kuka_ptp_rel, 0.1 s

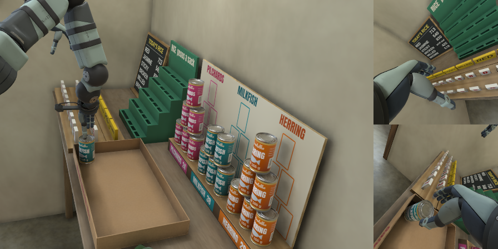R joints 128 -10 -17 129 -51 20 -60, 402 -124 120, 0 -1 -100, 62 79 0, 63, tips 13 2 104, 18 78 106, 3 78 106, -11 78 102. L joints 144 29 42 110 48 -2 -15, 539 178 307, 0 0 -100, -100 0 0, 81, tips 13 10 103, 18 -89 104, 3 -89 105, -11 -90 102. Torso joints 778. Base. Camera -260 -990 669, 75 52 -42, 61 -79 11

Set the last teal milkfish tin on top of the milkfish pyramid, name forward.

R: PTP_REL {A1 -0.12, A2 0.16, A3 -0.12, A4 -0.18, A5 -0.04, A6 -0.14, A7 -0.08}
